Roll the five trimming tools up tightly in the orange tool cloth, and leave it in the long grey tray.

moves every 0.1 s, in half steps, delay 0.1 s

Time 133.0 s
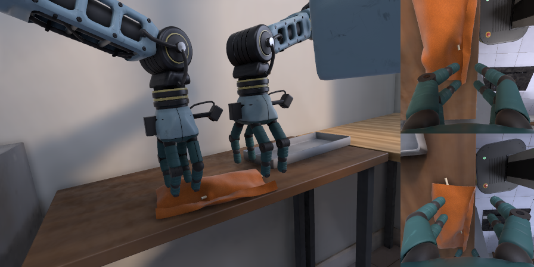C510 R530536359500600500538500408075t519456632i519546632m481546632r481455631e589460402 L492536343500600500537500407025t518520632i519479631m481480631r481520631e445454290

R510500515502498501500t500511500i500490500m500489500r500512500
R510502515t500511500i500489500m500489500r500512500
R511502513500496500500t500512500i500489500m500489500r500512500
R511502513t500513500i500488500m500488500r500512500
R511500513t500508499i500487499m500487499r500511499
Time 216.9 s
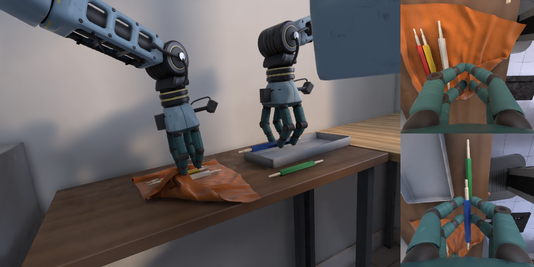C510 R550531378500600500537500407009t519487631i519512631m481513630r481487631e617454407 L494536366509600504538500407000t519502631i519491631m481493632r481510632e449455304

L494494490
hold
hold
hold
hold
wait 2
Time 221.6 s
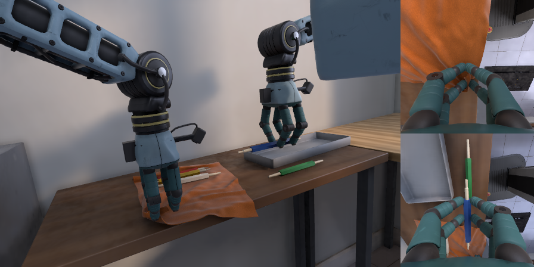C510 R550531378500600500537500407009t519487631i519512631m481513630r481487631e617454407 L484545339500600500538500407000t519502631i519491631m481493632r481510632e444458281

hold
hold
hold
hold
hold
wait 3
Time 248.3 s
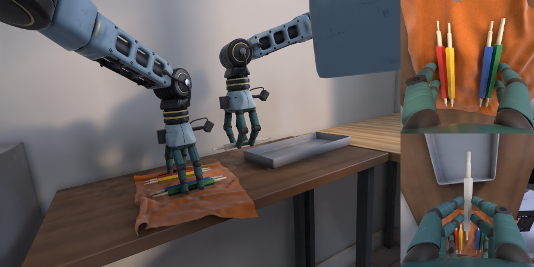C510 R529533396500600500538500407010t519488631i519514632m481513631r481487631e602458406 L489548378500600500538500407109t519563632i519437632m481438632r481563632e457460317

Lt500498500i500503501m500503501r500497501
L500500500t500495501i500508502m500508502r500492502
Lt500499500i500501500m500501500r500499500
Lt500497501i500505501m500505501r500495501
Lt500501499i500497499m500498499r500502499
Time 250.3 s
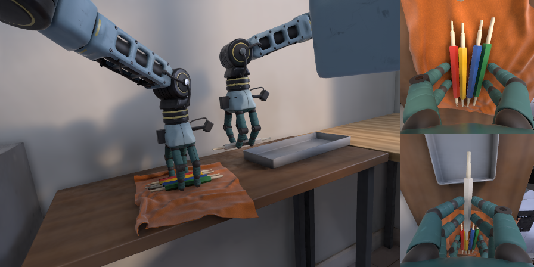C510 R529533396500600500538500407010t519488631i519514632m481513631r481487631e602458406 L489548378500600500538500407063t519542632i519463633m481462632r481538632e457460317

Lm500487499r500514499
Lm500494499r500506499
hold
hold
Lr500499500
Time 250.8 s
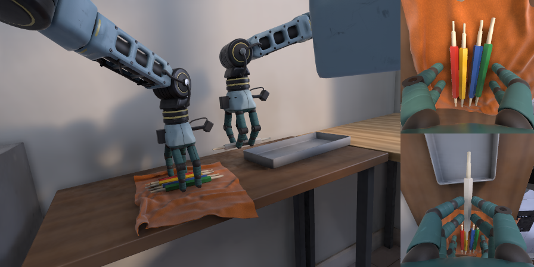C510 R529533396500600500538500407010t519488631i519514632m481513631r481487631e602458406 L489548378500600500538500407084t519551631i519450631m481449631r481551631e457460317

hold
hold
hold
hold
hold
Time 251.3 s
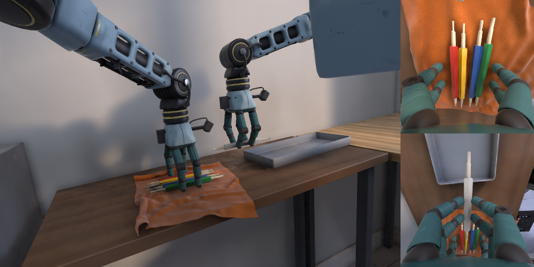C510 R529533396500600500538500407010t519488631i519514632m481513631r481487631e602458406 L489548378500600500538500407084t519551631i519450631m481449631r481550631e457460317

L501498498500504500500t500499500i500502500m500503500r500497500
L501498498500506500500t500498500i500505501m500505501r500495501
Lt500494500i500511501m500511501r500490501
Lt500496500i500503500m500504500r500497500
L501500498t500499500i500502500m500502500r500498500
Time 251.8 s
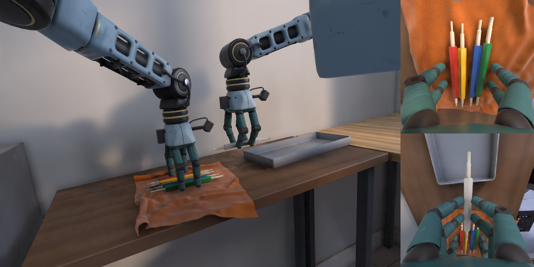C510 R529533396500600500538500407010t519488631i519514632m481513631r481487631e602458406 L489547378500600500535500406075t519547631i519456632m481455632r481544632e457460317

Lt500495500i500507500m500507500r500493500
Lt500499500i500501500m500501500r500499500
Lt500496500i500506500m500506500r500494500
Lt500499499i500497499m500498499r500502499
hold
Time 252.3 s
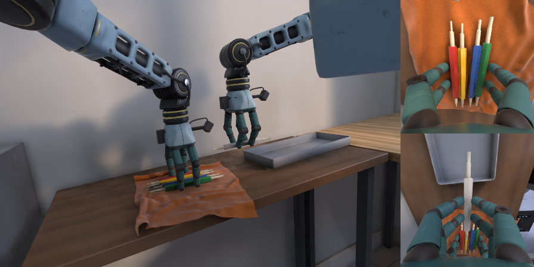C510 R529533396500600500538500407010t519488631i519514632m481513631r481487631e602458406 L489548378500600500535500406067t519543631i519460632m481460632r481540632e457460317

Lt500498500i500502500m500502500r500497500
Li500501500m500501500r500499500
Lt500497500i500504500m500504500r500496500
Lt500493499i500509499m500509499r500491499
Lt500490499i500514498m500515498r500486498
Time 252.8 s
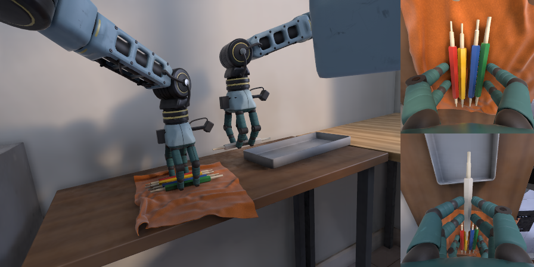C510 R529533396500600500538500407010t519488631i519514632m481513631r481487631e602458406 L489548378500600500535500406064t519540631i519460631m481461631r481539631e457460317

Li500511499m500511499r500489499
Lt500495500m500508499r500492499
Lt500498500i500503500m500503500r500496500
Lt500504501i500495501m500495501r500505501
Lt500505501i500492501m500492501r500508501
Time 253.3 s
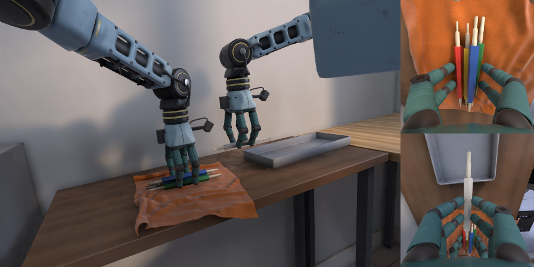C510 R529533396500600500538500407010t519488631i519514632m481513631r481487631e602458406 L489548378500600500535500406046t519533630i519470630m481470630r481530630e457460317

hold
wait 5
Lt500503500i500497500m500497500r500503500
hold
Lt500503500i500497500
hold
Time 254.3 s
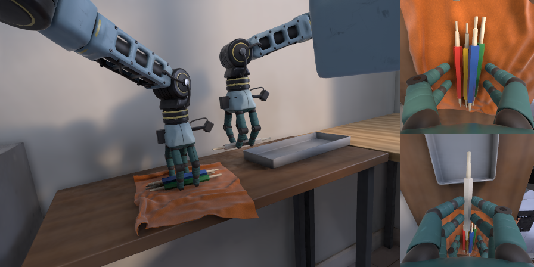C510 R529533396500600500538500407010t519488631i519514632m481513631r481487631e602458406 L489548378500600500535500406060t519538631i519462631m481462631r481539631e457460317

L501486498
L501466498500498500500
L492444498t500488500i500512500m500512500r500488500
L475432495500496500500
L444438490t500488500i500512500m500512500r500488500
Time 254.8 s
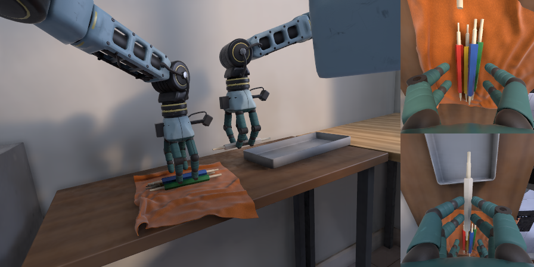C510 R529533396500600500538500407010t519488631i519514632m481513631r481487631e602458406 L489542378500600500536500407054t519535632i519464631m481464631r481536631e456458316

L409454482t500497499i500505499m500505499r500495499
L382470479t500493498i500510498m500510498r500490498
L365478476t500497499i500503499m500503499r500497499
L360482473t500495500i500507499m500507499r500493499
L359484475t500502501i500498501m500497501r500503501e479500450
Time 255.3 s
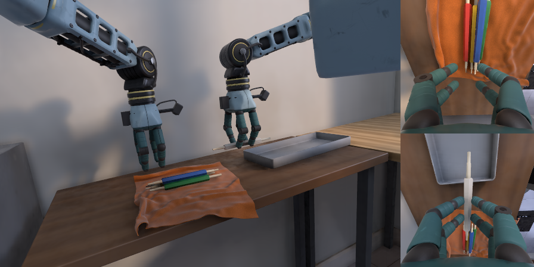C510 R529533396500600500538500407010t519488631i519514632m481513631r481487631e602458406 L469535375501600500537500407032t519524630i519476630m481476630r481524630e450455306

L382486479m500497501r500503501e486498463
L424490486i500496501e494494478
L464494491e498498492
hold
hold
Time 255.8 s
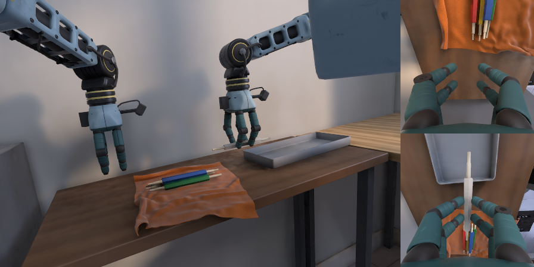C510 R529533395500600500538500407010t519488631i519514632m481513631r481487631e602458406 L451533372501600500537500407036t519526631i519474631m481474631r481526631e448455298

hold
hold
R471502486
R441506475500502500500
R415510463
R404512459
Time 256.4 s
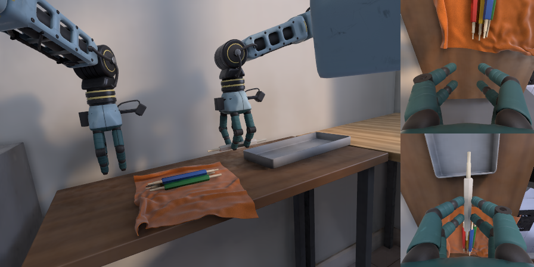C510 R524534394500600500537500407010t519488631i519514632m481513631r481487631e599458405 L451533372500600500537500407037t519526631i519474631m481474631r481526631e447455298

R401512455502502501500
R401510455
R401510455501504503500
R400510457
R400512457
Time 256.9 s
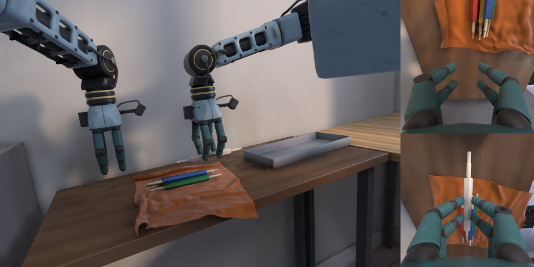C510 R505536385501600500536500407010t519488631i519514632m481513631r481487631e580462398 L451533372500600500537500407037t519526631i519474631m481474631r481526631e447455298

R407510458501502503500
R431506467
hold
R486500492t500510495m500486494
hold
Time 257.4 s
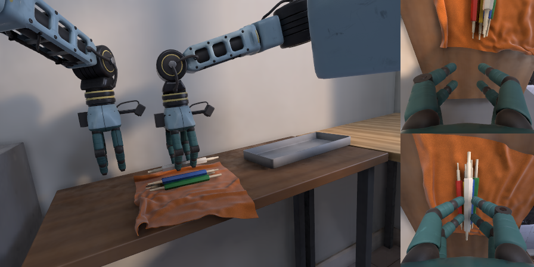C510 R490538379501600500535500406010t519488631i519514632m481513631r481487631e565466386 L451533371500600500537500407037t519526631i519474631m481474631r481526631e447455298

hold
hold
R499500506482498495500
R495502513464498487500
R492502519451496482500
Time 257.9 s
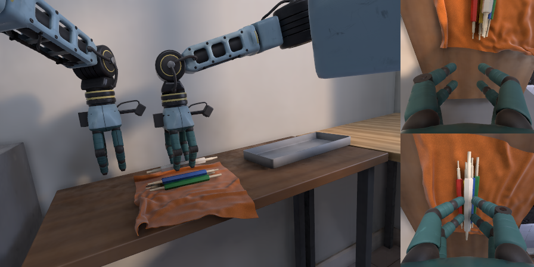C510 R490538379502600497535496406009t519489631i519514632m481513631r481487631e564466385 L451533372500600500537500407037t519526631i519474631m481474631r481526631e447455298

R498504512458496486500
R503502504
R506500497488498498500
hold
hold
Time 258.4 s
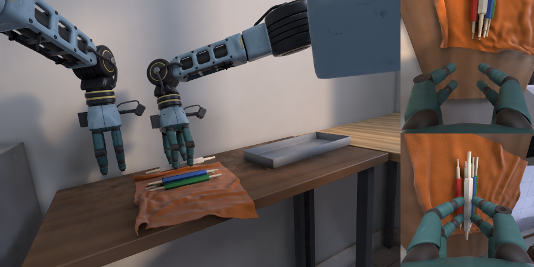C510 R489539381510596475536473410009t519489631i519514632m481513631r481487631e556472373 L451533372500600500537500407037t519526631i519474631m481474631r481526631e448455298

hold
hold
hold
hold
R506506501511498504500
R507514504521498507500
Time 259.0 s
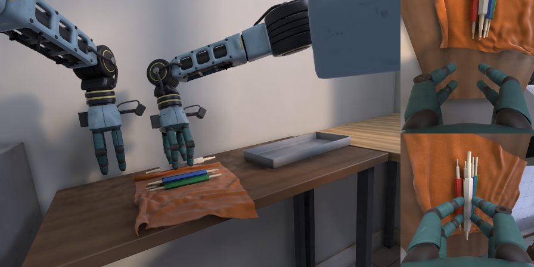C510 R489539381510596475536473411009t519489631i519514632m481513631r481487631e556472372 L451533372500600500537500407037t519526631i519474631m481474631r481526631e448455298

R508520502
R508518502512498507500
hold
hold
R504502497500500500500
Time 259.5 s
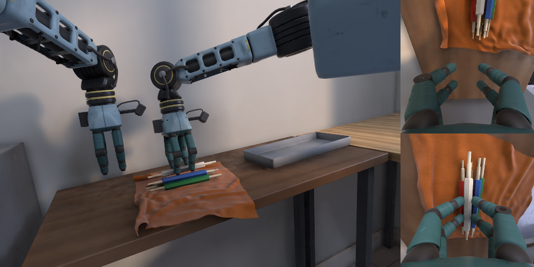C510 R489542382506599484538483409009t519489631i519514632m481513631r481487631e560472379 L451533372500600500537500407037t519526631i519474631m481474631r481526631e448455298

R504500497
hold
hold
hold
hold
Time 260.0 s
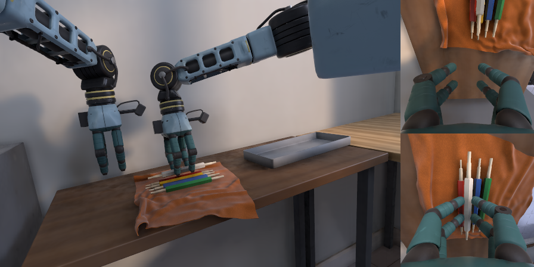C510 R489543382507599484538483409009t519489631i519514632m481513631r481487631e560472379 L451533372500600500537500407037t519526631i519474631m481474631r481526631e448455298

hold
R505498498
hold
hold
hold
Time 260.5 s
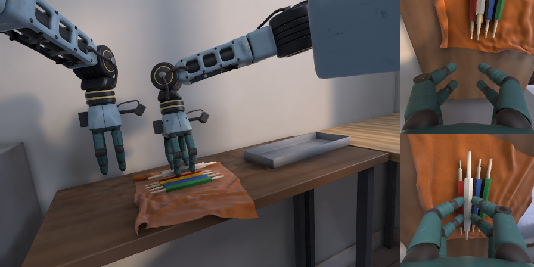C510 R489543382507599484538483409009t519489631i519514632m481513631r481487631e560472379 L451533372500600500537500407037t519526631i519474631m481474631r481526631e448455298

hold
hold
R504500500513500505500
R504504500525500509500
R504506500526500510500t500509497
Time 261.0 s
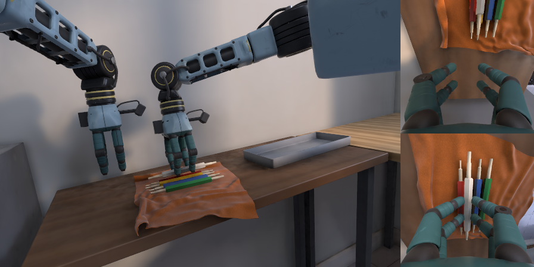C510 R489543382506599487538486409009t519489631i519514632m481513631r481487631e560472379 L451533372500600500537500407037t519526631i519474631m481474631r481526631e447455298

R505508498
R503506499509500505500
hold
hold
Rt500507497i500488495m500489496r500511496
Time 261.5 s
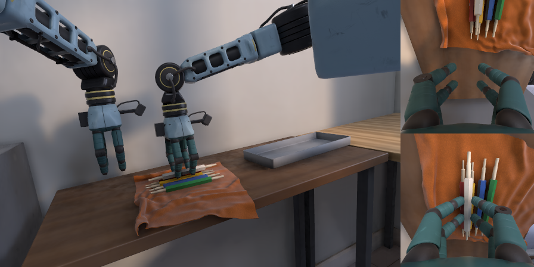C510 R489544382501600497538497408010t519488631i519514632m481513631r481487631e563470383 L451533372500600500537500407037t519526631i519474631m481474631r481526631e448455298

Rt500502499i500496499m500496499r500504499
Rt500499500i500501500m500501500r500499500
Rt500497500i500503500m500503500r500497500
Rt500496500i500504500m500504500r500496500
hold
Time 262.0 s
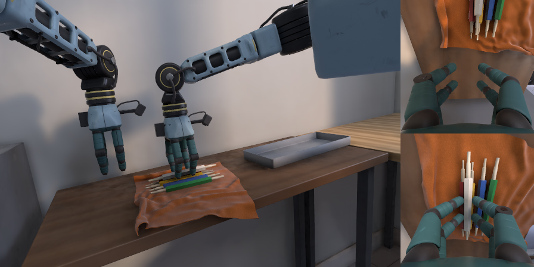C510 R489544382501600497538497408014t519486631i519516632m481515632r481485631e563470383 L451533372500600500537500407037t519526631i519474631m481474631r481526631e447455298

Ri500501500
hold
Ri500499499m500500499
hold
hold
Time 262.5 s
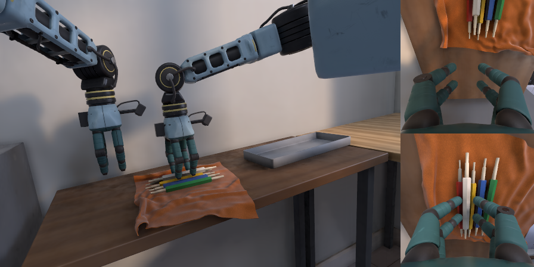C510 R489544382501600497538497408019t519483631i519518632m481518632r481483632e563470383 L451533372500600500537500407037t519526631i519474631m481474631r481526631e448455298

hold
R504496500t500494500i500505500m500505500r500495499
R505486496504502502500t500482500i500517500m500517500r500483499
R507472492505504503500t500473500i500527500m500527500r500473500
R508466477505506503500r500477500
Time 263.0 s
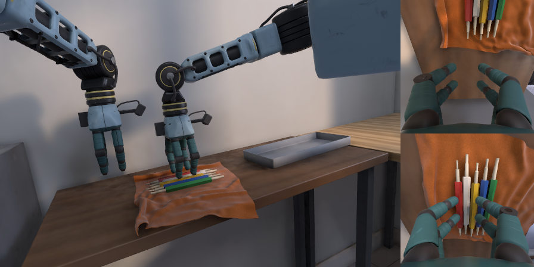C510 R489544382501600497538497408029t519477631i519522631m481522631r481478631e563470383 L451533372500600500537500407037t519526631i519474631m481474631r481526631e448455298

R512468466504506502500
R510478469
R509488480
R505494491500502500500
hold
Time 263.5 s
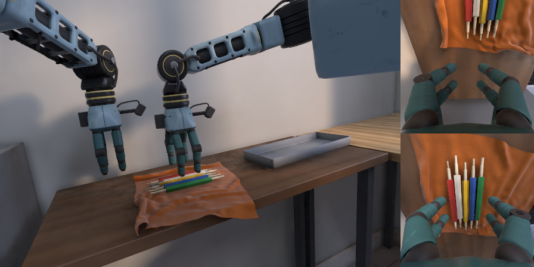C510 R490539377500600500535500406073t519456631i519544631m481545631r481456631e565466386 L451533372500600500537500407037t519526631i519474631m481474631r481526631e448455298

hold
hold
R510498515t500506500i500494500m500494500r500506500 L515502510
R519498531500498500500t500512500i500488500m500488500r500512500 L524506522
R525498546t500512500i500488500m500488500r500512500 L534510534
R530500553t500512500i500488500m500488500r500512500 L538510539
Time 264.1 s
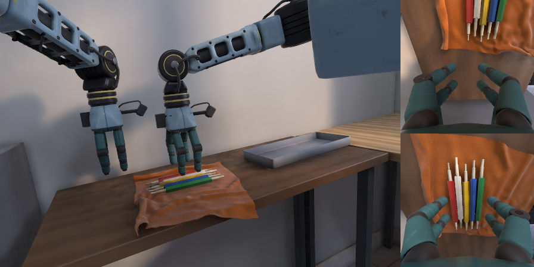C510 R491539379500600500535500406063t519461631i519540631m481540631r481460631e566466387 L452533373500600500537500407037t519526631i519474631m481474631r481526631e448455300

R530500553500498500500t500502500i500497500m500497500r500503500 L540510540
R530498553t500506499i500490499m500490499r500510499 L541510538
R531498551t500502500i500498500m500498500r500502500 L541512538
R531498551t500507498i500491498m500491498r500509498 L541512538
R530498553500498500500t499500500i500499500m500499500r500501500 L541512538
